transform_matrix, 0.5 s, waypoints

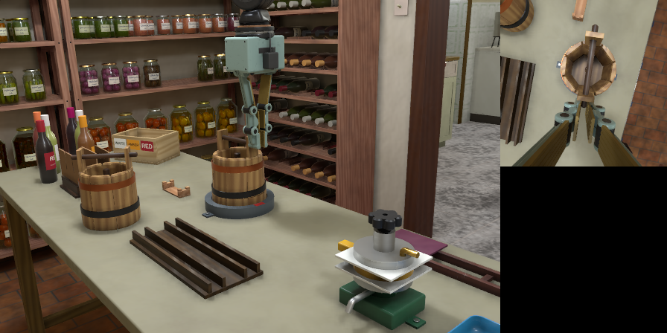R 848 219 977, 0 0 -100, -19 -98 0, 10. Base. Camera 173 1146 1243, 58 -77 -28, -80 -59 -4
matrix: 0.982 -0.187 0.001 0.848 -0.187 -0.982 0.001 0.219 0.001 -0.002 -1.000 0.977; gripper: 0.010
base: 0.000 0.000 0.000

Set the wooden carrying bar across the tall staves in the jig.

matrix: 0.952 -0.305 0.001 0.850 -0.305 -0.952 0.000 0.227 0.001 0.000 -1.000 0.976; gripper: 0.000
